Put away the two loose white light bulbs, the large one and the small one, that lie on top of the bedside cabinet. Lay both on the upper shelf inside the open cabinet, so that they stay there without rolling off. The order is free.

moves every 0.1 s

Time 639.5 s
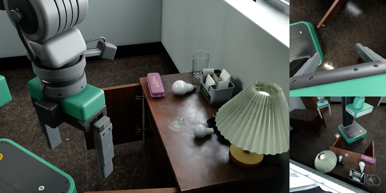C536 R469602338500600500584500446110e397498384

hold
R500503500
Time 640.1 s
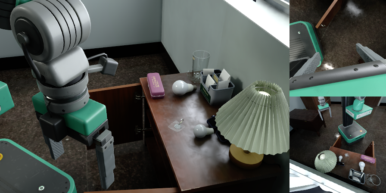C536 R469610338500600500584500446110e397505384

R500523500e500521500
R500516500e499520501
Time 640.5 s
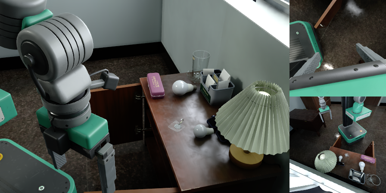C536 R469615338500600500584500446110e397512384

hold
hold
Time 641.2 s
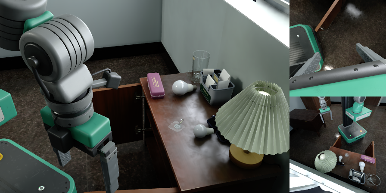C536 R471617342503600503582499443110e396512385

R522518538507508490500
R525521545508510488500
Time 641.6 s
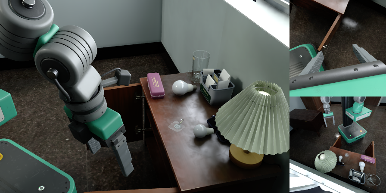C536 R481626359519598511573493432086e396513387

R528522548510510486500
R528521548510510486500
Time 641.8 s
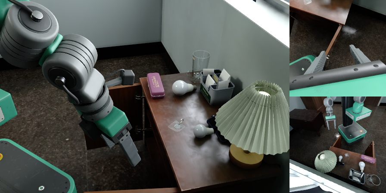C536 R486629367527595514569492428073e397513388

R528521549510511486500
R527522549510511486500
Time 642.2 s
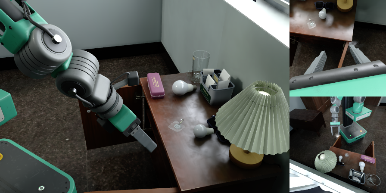C536 R499639389549585521553491416073e402517390

R528521547509511487500
R527521547509511486500
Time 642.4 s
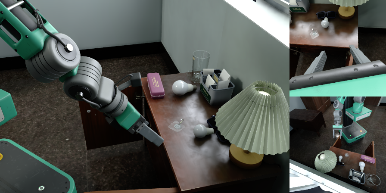C536 R505644399557579522545492411073e406520393

R527520547509511486500
R528520546509511486500
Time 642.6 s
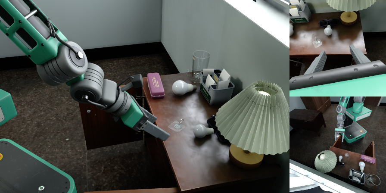C536 R509647406564573522539493408073e411525396

R528522543508510487500
R528523538507508489500
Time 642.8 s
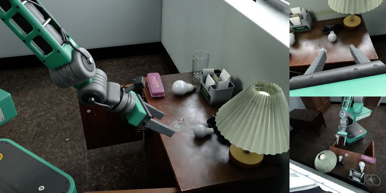C536 R516652417574564521530497405073e417530401

R528523532506507491500
R525520521504504494500
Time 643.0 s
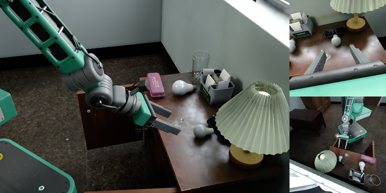C536 R522657424579558520525499403073e422537405

R519516512502502497500
R512509505
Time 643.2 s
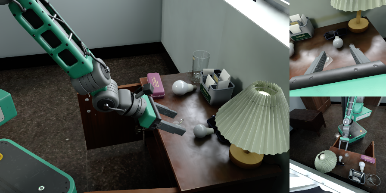C536 R526661427580556520523500403073e426542407

hold
hold
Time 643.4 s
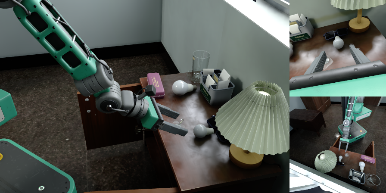C536 R527662427581556519523501403073e426543408

hold
R508505501
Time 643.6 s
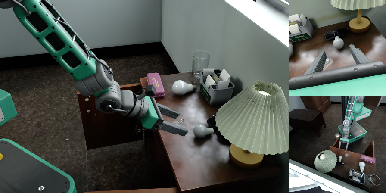C536 R527662427581556519523500403073e426543408

R518511503
R526517506
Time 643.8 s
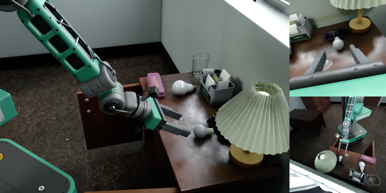C536 R531664428581556519523500403073e428546408

R531519507
R532520507499500500500
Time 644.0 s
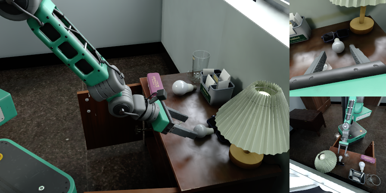C536 R535667429581556520523500403073e432552409

R528519506499500500478
R521513505
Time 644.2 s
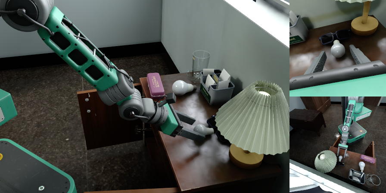C536 R543672430580556519523500403073e435558410

R515509503
R508504502
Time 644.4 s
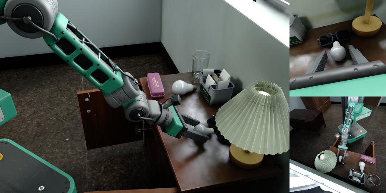C536 R546674431580556519523500403067e436562410

hold
hold
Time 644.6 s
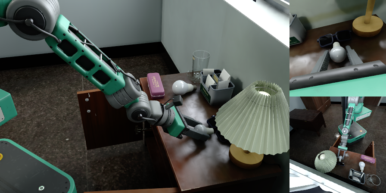C536 R547674431581556519523500403051e436563411

R500500500500500500490
hold
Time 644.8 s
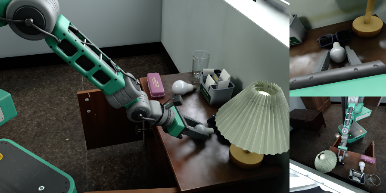C536 R547674431581556519523500403045e436563411

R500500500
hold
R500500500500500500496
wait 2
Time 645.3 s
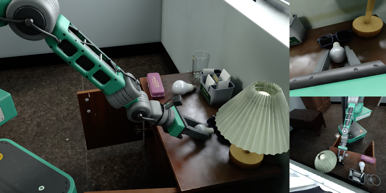C536 R548674431581556519523500403044e436563411

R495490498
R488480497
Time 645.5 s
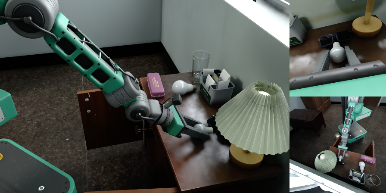C536 R546672431581556519523500403044e436561411

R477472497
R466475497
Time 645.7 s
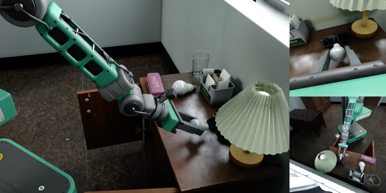C536 R541666430581556519523500403045e433554410

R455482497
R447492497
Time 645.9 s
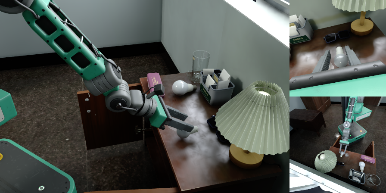C536 R531663430581556519523500403045e429547410

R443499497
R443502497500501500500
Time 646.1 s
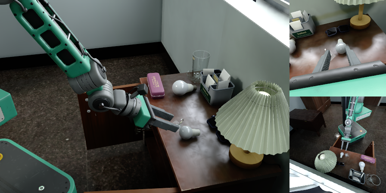C536 R519663429581556519523500403043e425542410

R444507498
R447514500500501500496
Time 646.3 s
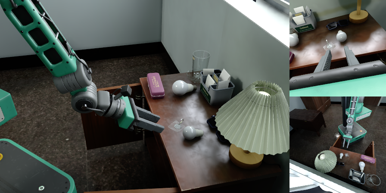C536 R507664429581556518522500402040e421539410

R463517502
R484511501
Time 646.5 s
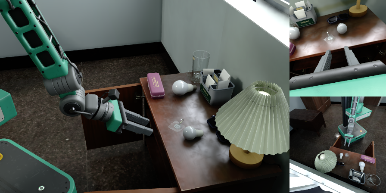C536 R501668429581556518522500402040e420540412

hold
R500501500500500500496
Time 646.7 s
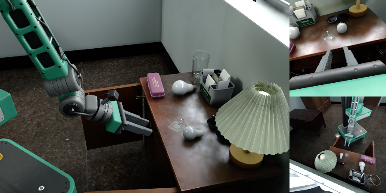C536 R501668429581556518522500402034e421540412

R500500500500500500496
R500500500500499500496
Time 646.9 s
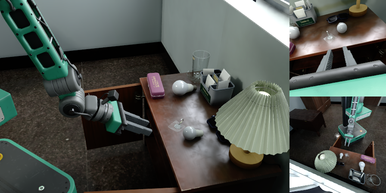C536 R501668429581556518522500402030e421540412

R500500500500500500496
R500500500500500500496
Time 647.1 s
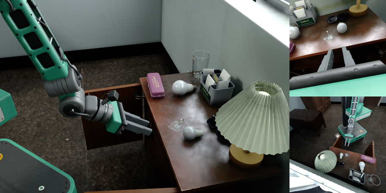C536 R501668429581556518522500402026e421541411

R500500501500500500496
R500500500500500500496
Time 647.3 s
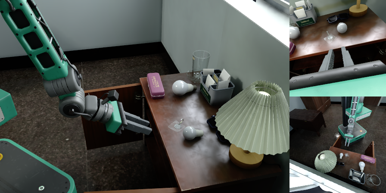C536 R501668429581556518522500402022e421540411

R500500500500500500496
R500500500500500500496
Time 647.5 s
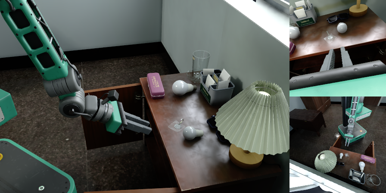C536 R501668429581556518522500402018e421541412

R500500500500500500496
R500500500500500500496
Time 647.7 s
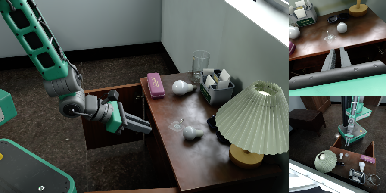C536 R501668429581556518522500402016e421541412

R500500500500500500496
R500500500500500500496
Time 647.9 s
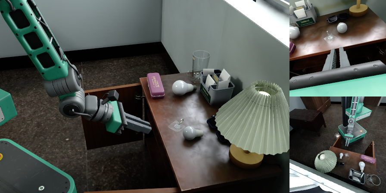C536 R501668429581556518522500402010e421541412

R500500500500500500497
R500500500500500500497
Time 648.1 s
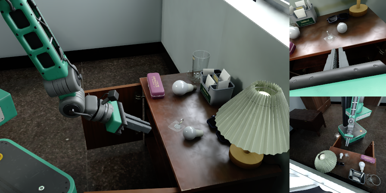C536 R501668429581556518522500402009e421541412

hold
R501499500500501501540
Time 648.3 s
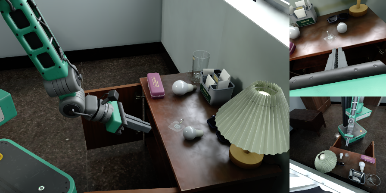C536 R501668429581556518522500402004e421541412

R506498501500503503540
R512496501500506505540
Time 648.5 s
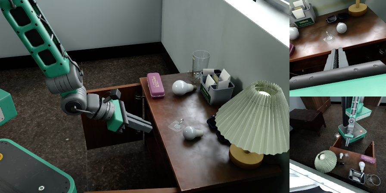C536 R502668429580558516519500402012e420540413

R518494501500510507540
R522492501500513508540
